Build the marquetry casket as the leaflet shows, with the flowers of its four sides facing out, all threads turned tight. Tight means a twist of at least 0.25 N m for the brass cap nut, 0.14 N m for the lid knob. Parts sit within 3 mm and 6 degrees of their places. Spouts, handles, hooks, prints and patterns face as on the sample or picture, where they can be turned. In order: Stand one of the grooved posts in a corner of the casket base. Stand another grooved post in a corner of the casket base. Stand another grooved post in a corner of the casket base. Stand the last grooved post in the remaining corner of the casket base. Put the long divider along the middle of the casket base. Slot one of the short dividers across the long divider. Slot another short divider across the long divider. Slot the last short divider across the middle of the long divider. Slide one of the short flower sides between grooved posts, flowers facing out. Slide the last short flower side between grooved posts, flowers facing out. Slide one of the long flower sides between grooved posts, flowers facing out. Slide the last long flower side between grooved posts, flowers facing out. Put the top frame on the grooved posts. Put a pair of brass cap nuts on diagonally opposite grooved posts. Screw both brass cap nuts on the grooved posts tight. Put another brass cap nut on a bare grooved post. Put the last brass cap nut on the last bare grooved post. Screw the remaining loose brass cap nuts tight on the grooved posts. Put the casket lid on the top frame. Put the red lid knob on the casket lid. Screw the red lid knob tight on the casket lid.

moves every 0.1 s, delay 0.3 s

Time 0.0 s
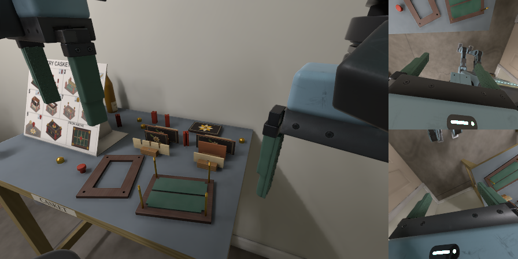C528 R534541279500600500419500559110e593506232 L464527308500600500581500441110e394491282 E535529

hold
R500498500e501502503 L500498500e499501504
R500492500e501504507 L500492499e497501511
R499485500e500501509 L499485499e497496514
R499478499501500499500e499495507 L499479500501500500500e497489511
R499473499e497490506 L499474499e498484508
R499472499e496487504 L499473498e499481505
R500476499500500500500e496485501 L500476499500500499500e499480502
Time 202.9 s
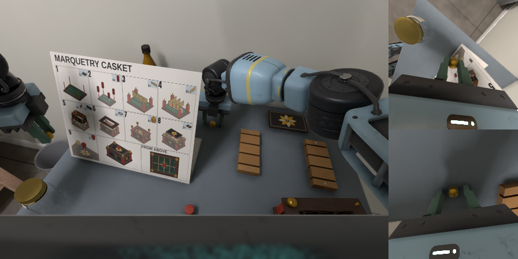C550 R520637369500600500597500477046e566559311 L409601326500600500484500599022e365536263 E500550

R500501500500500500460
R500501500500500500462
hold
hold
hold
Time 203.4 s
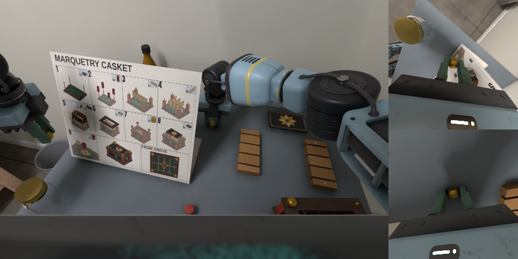C550 R521637369500600500597500477021e566559311 L409601326500600500484500599022e365536263 E500550

R500492500
R500482500
R500473500
R500472499
R500482500
R500493500
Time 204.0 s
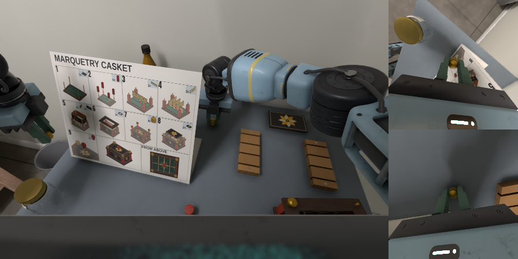C550 R521631369500600500597500477021e569555311 L409601326500600500484500599022e365536263 E500550

hold
hold
hold
B496496494
B489488484
B482481473
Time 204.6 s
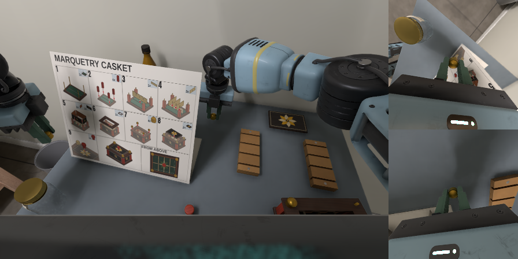C550 R521626368500600500597500477021e570552311 L409601326500600500484500599022e365536263 E500550

R504499498 B476475465
B472471459
B470469456
B471470457
B474473462
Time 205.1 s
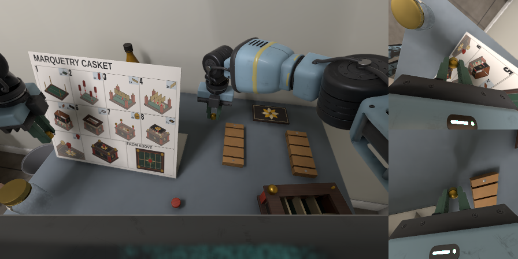C550 R521626369500600500597500477021e573552308 L409601326500600500484500599022e368535264 E500550

B479479470
B486486479
B494494490
hold
hold
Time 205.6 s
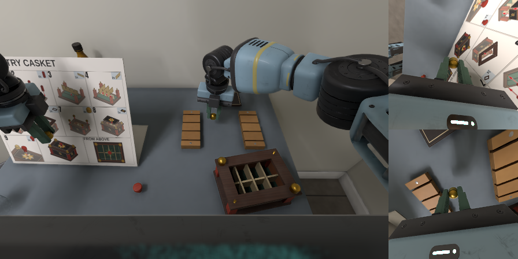C550 R520626369499600500597501477021e570552311 L408601326499600500484500599022e365536264 E500550

hold
hold
hold
hold
hold
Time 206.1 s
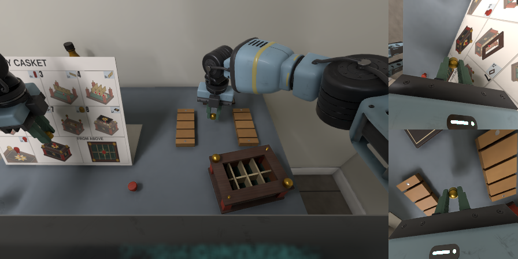C550 R521626368500600500597500477021e570552311 L409601326500600500484500599022e366536263 E500550

R506485494500485500500 L525502493500499500500
R512470486500469500500 L550503485500497500500
R516462484500463500500 L561503482500497501500
R516465483499463500500 L561504482500497500500e520489530
R515469483499463500500 L560505483500496499500e525488533
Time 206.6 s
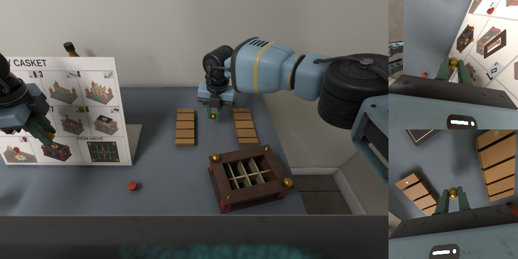C550 R522622367500600501600500492021e576548311 L416602324500600500483500599022e368535267 E500550

R517473480499463500500 L559504483500496499500e529489535
R521482476499463500500 L560504482500497500500e535492538
R524490473500463500500 L560504482500497500500e540493538
R526495471500463500500 L560504483500496500500e546493537
R527498470499463500500 L560504483500496499500e550495534
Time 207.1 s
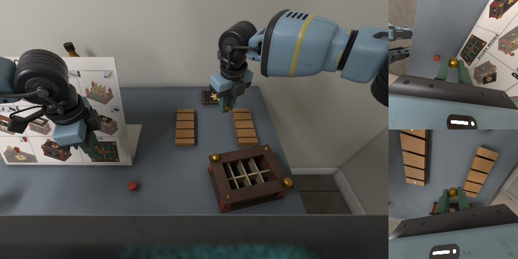C550 R531605357500600500581500558021e592538307 L448604314500600500477500597022e382529285 E500550

R527502469499463500500 L560505482500497499500e553497532
R527505469499463500500 L559504482500497499500e557499528
R526510470499462500500 L559504482500497500500e560501524
R524511472500464500500 L560503483501496500500e562501518
R520517476500470500500 L560505482501496499500e562504513
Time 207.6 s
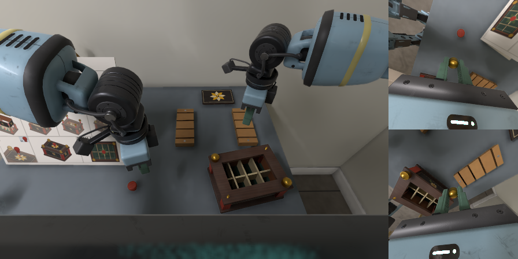C550 R545604341500600500525500597021e611538298 L480607304500600500471500596022e410527303 E500550

R515520482500477500500 L559505482500497499500e561505508
R508516491499488500500 L556506483500497499500
R503508498500496500500 L551506486
R500503500 L535510490500498500500
L517513495
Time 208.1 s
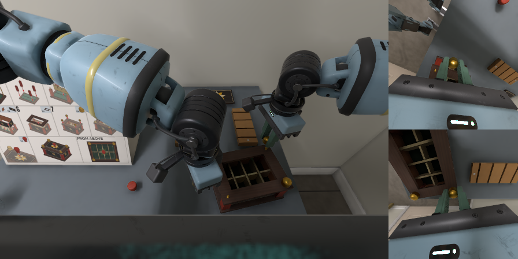C550 R556612328500600500471500596021e622542290 L512609294500600500465500594022e444529310 E500550

L505509499
hold
hold
L500500500
hold
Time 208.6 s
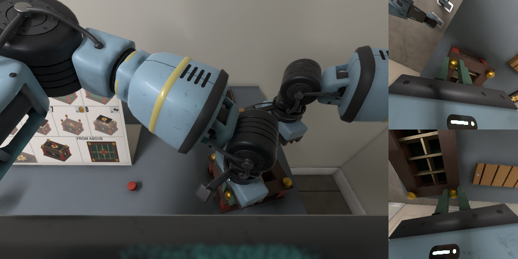C550 R556613328500600500469500595021e622542290 L525614290500600500462500593022e455533309 E500550

R500501501 L501501503500500499500
R500503502 L501503505
R500505502 L500504503500500499500
R501505501 L499504501
R502504500 L499504499
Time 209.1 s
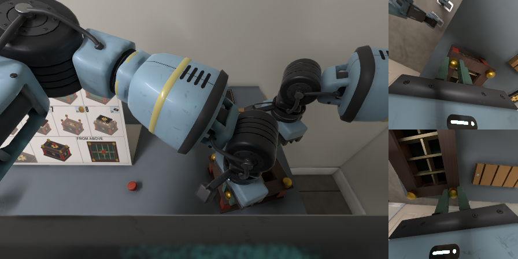C550 R556614329500600500470500595021e622543291 L525614291501600500462501593022e454533310 E500550

R502504500 L499505499
R500505500 L500505500
R499505500 L501505500
hold
L500501500
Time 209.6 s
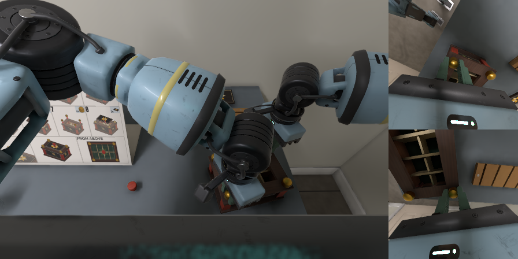C550 R557616329500600500470500595021e622544291 L525617291501600500462501593022e454535310 E500550

hold
hold
R500501500500524500500 L500501500500524500500
R500502501500549500500e500500500 L500501500500549501500
R500502501500559500500 L500501500500559501500
R500502501500560500500 L500502500500560501500
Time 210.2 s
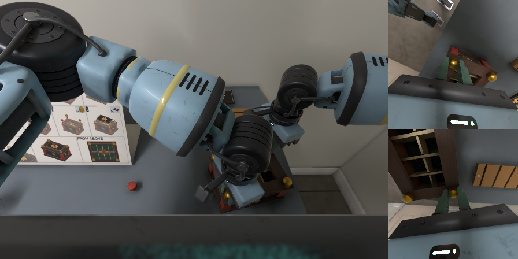C550 R556617329500600500473500596021e622544291 L525617291501600500466501594022e454535310 E500550

R500502501500560500500e500501500 L500502500500560501500e502501500
R500502501500560500500 L500502500500560501500
R501502501500559500500 L500502500500560501500
R501502501500559500500e500500500 L500502499500560501500
R501502501500560500500 L500502499500560501500
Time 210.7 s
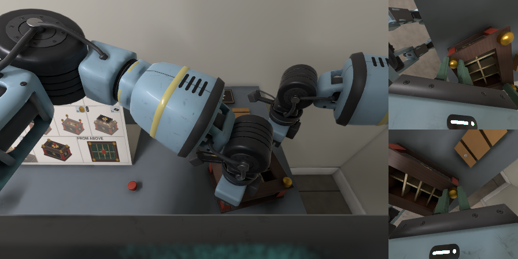C550 R557617329500600500572500569021e622545291 L525618291501600500567500575022e454537310 E500550

R501502501500560500500 L500502499500560501500
R501502501500560500500 L500502499500560501500
R501502501500560500500e500500500 L500502499500560501500e502500500
R501502501500560500500 L500502499500560501500
R501502501500560500500 L500502499500560501500
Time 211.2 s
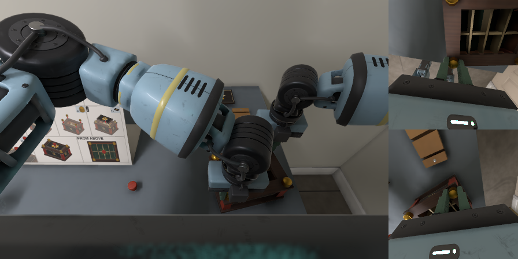C550 R557617329500600500595500467021e622546291 L525618291501600500597499474022e454539311 E500550

R501502500500560500500e500501500 L499502499500560501500
R501502500500556500510 L499502499500556502510
R501502500500535500500 L499502499500535502500
R501501501500513500500 L500501500500513501500
R500499500
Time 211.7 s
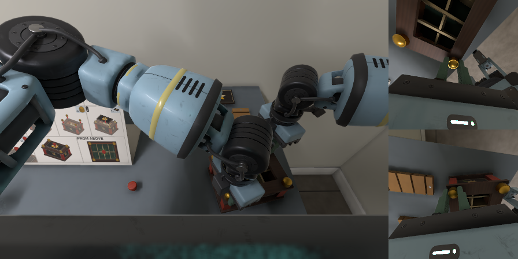C550 R557617329500600500514500401022e622545291 L525618291501600500522499402023e453539311 E500550

R499500500500496500500 L500500500500496500500
R499500500500475500500 L500499500500476500500
R499499500500454500500 L501499501501454499500
R499499500500443500500e499497501 L501499501501443499500e501495499
R500499500500441500500 L500499500500441500500
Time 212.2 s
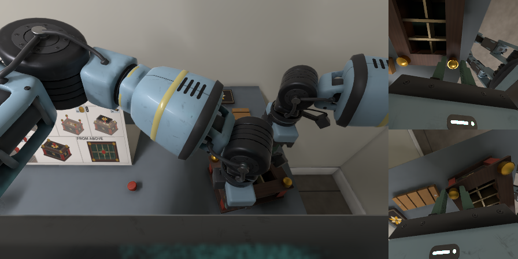C550 R557618329500600500500500400031e622546291 L525618291500600500507500400032e454539310 E500550

R500499500500441500500 L500499500500441500500
R500500500500441500500e500498500 L500500500500441500500
R500500500500441500500 L500499500501441499500
R500499500500441500500 L500499500501440499500
R500499500500441500500 L500499500500440500500e501495499
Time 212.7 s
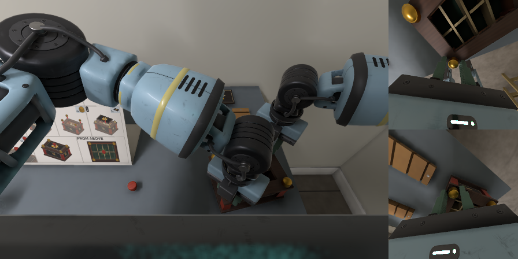C550 R557617329500600500587500450031e622545291 L525617291500600500590500457032e454538310 E500550

R500499500500441500500 L500499500500441500500
R500499500500441500500e500496500 L500499500501441499500
R500499500500441500500 L500500499500441499500
R500498500500441500500 L500499500500441500500
R500499499499441500500 L500499501500441500500
